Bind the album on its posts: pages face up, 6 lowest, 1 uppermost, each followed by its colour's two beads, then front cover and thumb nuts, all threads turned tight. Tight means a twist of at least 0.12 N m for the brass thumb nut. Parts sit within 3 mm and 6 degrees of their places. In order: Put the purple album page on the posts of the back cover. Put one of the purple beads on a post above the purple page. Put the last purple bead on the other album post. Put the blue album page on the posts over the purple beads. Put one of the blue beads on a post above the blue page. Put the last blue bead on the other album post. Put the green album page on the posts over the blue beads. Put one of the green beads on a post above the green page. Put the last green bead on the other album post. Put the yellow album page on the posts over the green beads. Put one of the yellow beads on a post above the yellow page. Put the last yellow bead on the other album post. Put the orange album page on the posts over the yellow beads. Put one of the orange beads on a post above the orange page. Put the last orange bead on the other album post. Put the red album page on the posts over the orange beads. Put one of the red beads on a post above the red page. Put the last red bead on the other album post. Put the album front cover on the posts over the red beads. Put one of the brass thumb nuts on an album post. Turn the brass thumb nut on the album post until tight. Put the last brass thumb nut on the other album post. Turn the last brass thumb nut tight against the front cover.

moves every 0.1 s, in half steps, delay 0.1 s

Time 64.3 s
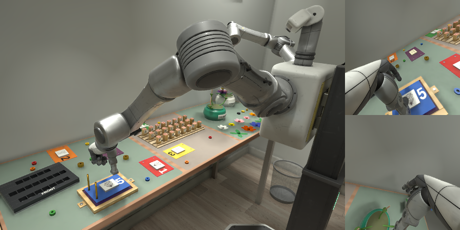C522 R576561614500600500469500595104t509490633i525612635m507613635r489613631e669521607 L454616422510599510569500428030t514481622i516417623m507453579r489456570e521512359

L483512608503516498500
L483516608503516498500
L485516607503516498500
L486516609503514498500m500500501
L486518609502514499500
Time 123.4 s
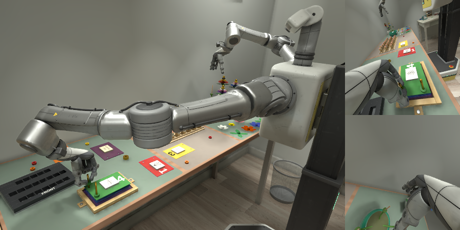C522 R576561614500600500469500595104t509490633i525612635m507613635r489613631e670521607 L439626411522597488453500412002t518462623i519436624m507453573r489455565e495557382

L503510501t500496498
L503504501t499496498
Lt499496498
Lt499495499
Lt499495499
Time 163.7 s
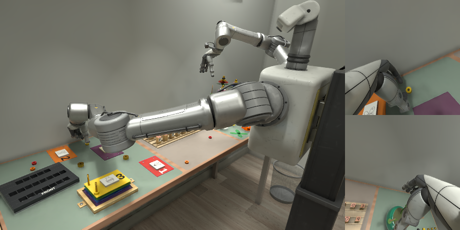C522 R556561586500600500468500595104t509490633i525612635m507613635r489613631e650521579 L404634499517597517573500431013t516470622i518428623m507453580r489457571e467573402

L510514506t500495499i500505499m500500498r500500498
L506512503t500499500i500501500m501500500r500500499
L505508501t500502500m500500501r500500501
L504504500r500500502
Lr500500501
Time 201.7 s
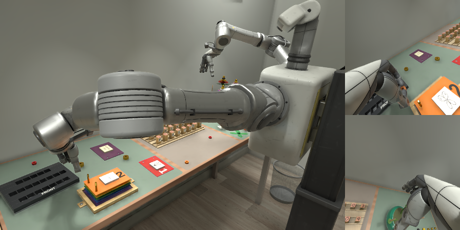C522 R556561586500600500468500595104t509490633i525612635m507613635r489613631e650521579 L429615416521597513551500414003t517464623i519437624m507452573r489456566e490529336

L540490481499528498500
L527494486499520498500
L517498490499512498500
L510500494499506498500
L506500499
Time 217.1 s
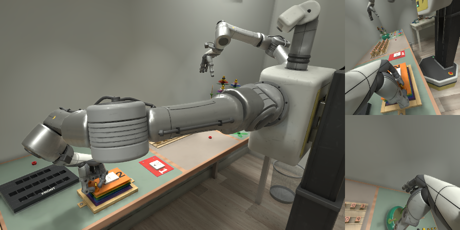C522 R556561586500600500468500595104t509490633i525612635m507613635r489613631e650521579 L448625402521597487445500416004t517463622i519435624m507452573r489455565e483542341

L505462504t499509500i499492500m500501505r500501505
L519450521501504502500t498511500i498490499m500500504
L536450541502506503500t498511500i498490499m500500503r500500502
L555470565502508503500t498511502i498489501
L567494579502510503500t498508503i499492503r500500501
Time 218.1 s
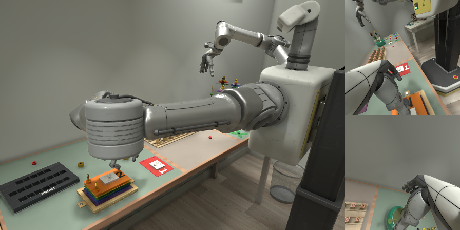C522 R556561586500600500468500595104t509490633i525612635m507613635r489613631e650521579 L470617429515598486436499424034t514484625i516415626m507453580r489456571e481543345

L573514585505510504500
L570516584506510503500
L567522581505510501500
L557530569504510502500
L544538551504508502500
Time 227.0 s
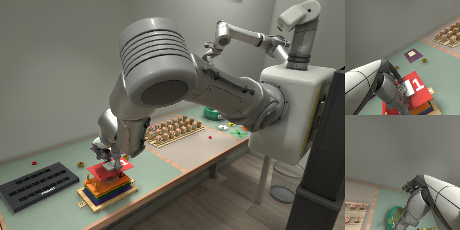C522 R556561586500600500468500595104t509490633i525612635m507613635r489613631e650521579 L457613421510599509570500429023t515478623i518426624m507452568r489453560e500512333

L494504485502500499500
L496504489
L499504494503498501500
L501504497501498502500
hold
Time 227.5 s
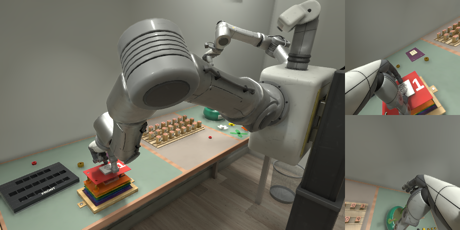C522 R556561586500600500468500595104t509490633i525612635m507613635r489613631e650521579 L455615418510599511571501429023t515478623i518426624m507452568r489453560e500512332

L503502498
L503504498
L503506498
L503506498
L503504498
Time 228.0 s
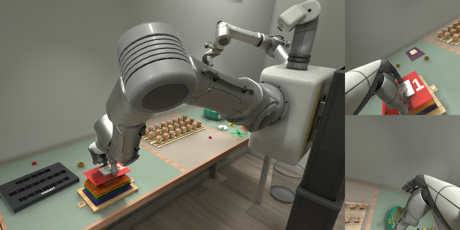C522 R556561586500600500468500595104t509490633i525612635m507613635r489613631e650521579 L455616418510599511571501429023t515478623i518426624m507452568r489453560e500514332

L503502498
hold
L503500498
hold
hold
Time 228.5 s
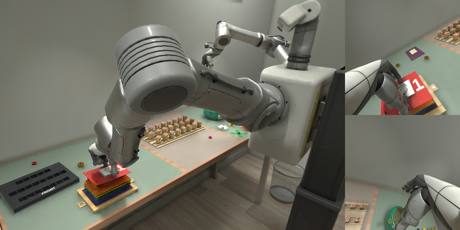C522 R556561586500600500468500595104t509490633i525612635m507613635r489613631e650521579 L455617418510599511571500429023t515478623i518426624m507452568r489453560e499514332

L502504499502500499500
L502508499
L503512498503500498500
L503514498503500498500
L503514498
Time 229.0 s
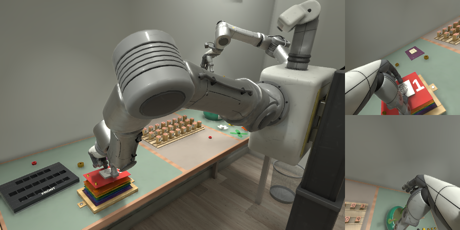C522 R556561586500600500468500595104t509490633i525612635m507613635r489613631e650521579 L455619418511599512571501429023t515478623i518426624m507452568r489453560e499516332

L503512498502500499500
L503508498
L503504498502500499500
hold
hold
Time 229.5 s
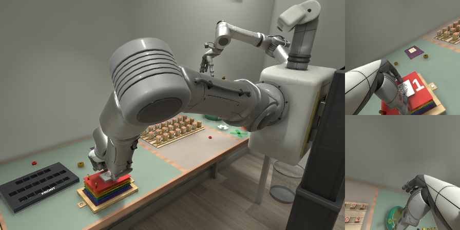C522 R556561586500600500468500595104t509490633i525612635m507613635r489613631e650521579 L455622418512598514571501429023t515478623i518426624m507452568r489453560e497519332

L503500498t501492498i501508497
Lt500497499i500503499
L503500498t500501500i500499500
hold
Lt500501500i500498500
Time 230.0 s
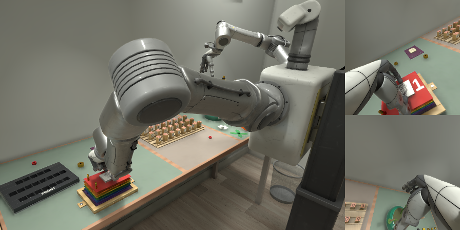C522 R556561586500600500468500595104t509490633i525612635m507613635r489613631e650521579 L455622418513598514571501429023t515478622i517426624m507452568r489453560e497519332

L503496498t500502500
L503482498t499504501i499494500m500501504r500502504
L497468499i499493499m500501507r500501505
L475464508500494500500i499495499m500501508r500501506
L448468519500488500500t500499499m500500507r500501506
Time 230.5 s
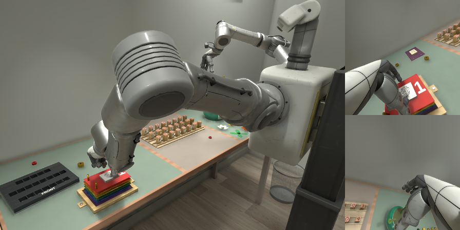C522 R556561586500600500468500595104t509490633i525612635m507613635r489613631e650521579 L453618419512598514571501430030t514482623i517419624m507453574r489455564e499516332

L427488527502486499500r500501505
L412504531502484499500m500500503r500502504
L406514534500482500500r500501502
L406516537500482500500
L406516537501482502500e450580541
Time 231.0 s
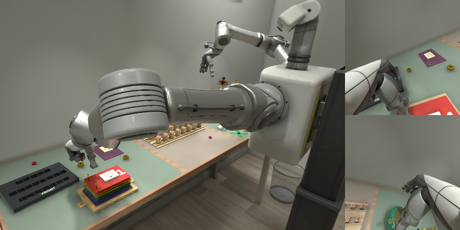C522 R556561586500600500468500595104t509490633i525612635m507613635r489613631e650521579 L431618427513598517581500441029t515481622i516418623m507453580r489457571e491529335

L403514536501482502500e453576546
L403514536501482502500e454574553
L405516535501482502500e457570560
L405516535499482503500e459564568
L405518535499482503500
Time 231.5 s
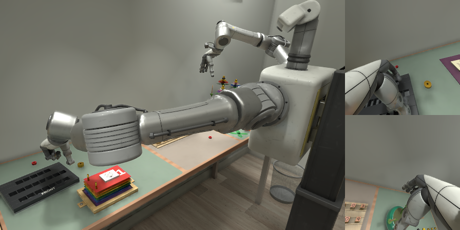C522 R556561586500600500468500595104t509490633i525612635m507613635r489613631e650521579 L405623437511597520589499454029t515481622i516418623m507453580r489457571e479548347

L406516537502482503500
L406516537502482503500
L405516535499482503500
L410516532499482503500
L422516530499486503500
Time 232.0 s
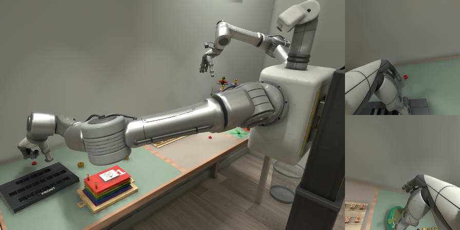C522 R556561586500600500468499595104t509490633i525612635m507613635r489613631e650521579 L381627445509597522594499467029t515481622i516418623m507453580r489457571e469562370

L440516524499488503500
L461512516500490504500
L477508509
L489506502499496503500
L498504501
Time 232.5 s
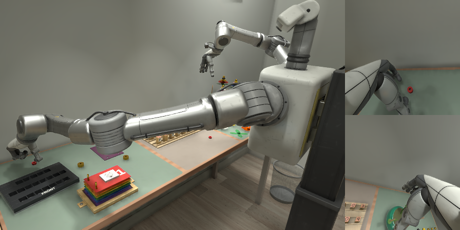C522 R556561586500600500468500595104t509490633i525612635m507613635r489613631e650520579 L366632451506597524597500476029t515481622i516418623m507453580r489457571e466568392

hold
hold
L504498500
hold
hold
hold
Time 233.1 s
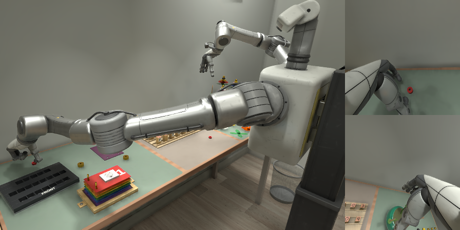C522 R556561586500600500468500595104t509490633i525612635m507613635r489613631e650520579 L365633451506597524597500477029t515481622i516418623m507453580r489457571e466569394

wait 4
L505500504t500497500i500503500
L508504509t501494500i501507500
L508510514t501491500i501509500
L509514515t502491500i501505500
L507512512t501496500i501504500
L506510506498500501500i500501500
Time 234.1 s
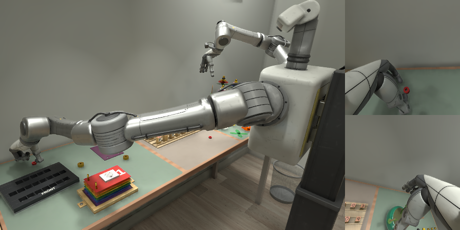C522 R556561586500600500468500595104t509490633i525612635m507613635r489613631e650520579 L366635454506597524597500477018t516474622i517425623m507453580r489457571e467570396

L506508503t500498499i500504499
L505504501t500499500i500501500
Lt500499500
Lt500496499i500503499m500500499r500500499
Lt500501500i500499500m499500500r500500501
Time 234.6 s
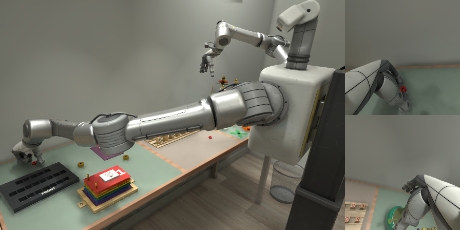C522 R556561586500600500468500595104t509490633i525612635m507613635r489613631e650520579 L367638455506597523597500477012t516469622i518429623m507453580r489457571e467572398

Lt500497500i500503500r500500499
Lt500500501i500500501r500500501
L503498498t500496501i500504501
Lt501496500i501504500
L504498500t501495500i501505500
Lt501495500i501505500
Lt501495500i500505500
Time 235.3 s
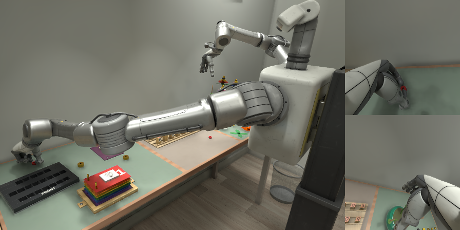C522 R556561586500600500468500595104t509490633i525612635m507613635r489613631e650520579 L367638455505597523597500477006t517465622i519433624m506454580r489457572e467572398

Lt501495500i500505500
Lt500498499i500502499
L504496500t500496498i500503498m500499498r500500497
L504488500m501500497
L507476496m501500497r500500497
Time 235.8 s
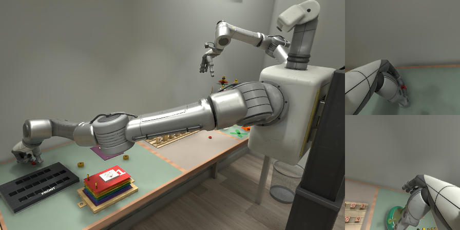C522 R556561586500600500468500595104t509490633i525612635m507613635r489613631e650520579 L367638455505597523597500477001t518462623i519436624m506454580r489457572e467572398

L517462490501506502500t500497499m500500497r500500497
L529454483501514502500e496468442
L550454466502522499500t500497499i501504498m500499497r500499498e501462418
L572458453501528497500
L584464446502530499500
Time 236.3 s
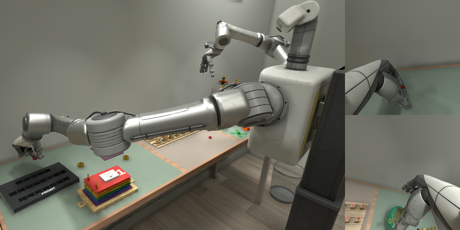C522 R556561586500600500468500595104t509490633i525612635m507613635r489613631e650521579 L373629451507597522595501468001t518462623i518435624m507453574r489456566e467565383

L586470445502530499500
L587472444501530497500
L587472446501530497500
L587472446501530497500
L587474444501530497500
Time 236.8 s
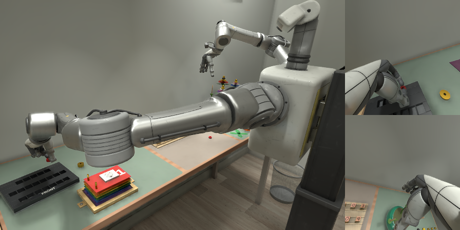C522 R556561586500600500468500595104t509490633i525612635m507613635r489613631e650521579 L395621436512597520583501444002t518462623i519435624m507452573r489456566e475553354

L587472444501530497500
L586472445501532497500
L586472445501532497500
L587472446501530497500
L587472446501530497500
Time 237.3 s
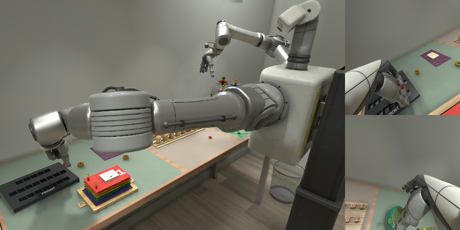C522 R556561586500600500468500595104t509490633i525612635m507613635r489613631e650521579 L418615421517597516564501423002t518462623i519435624m507452573r489456566e487535338

L586474445501530497500
L586476445501530497500
L582480447501530497500
L571494456498526497500
L554510466499520498500
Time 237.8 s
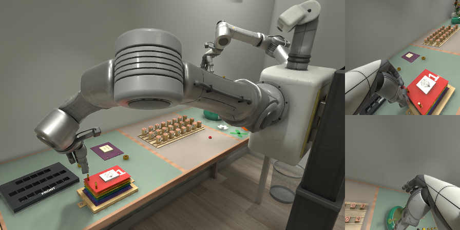C522 R556561586500600500468500595104t509490633i525612635m507613635r489613631e650521579 L441609406521597511540501409002t518462623i519435624m507452573r489456566e498513334

L530520480501514497500
L512520493501510497500
L503514498
L502506499
hold
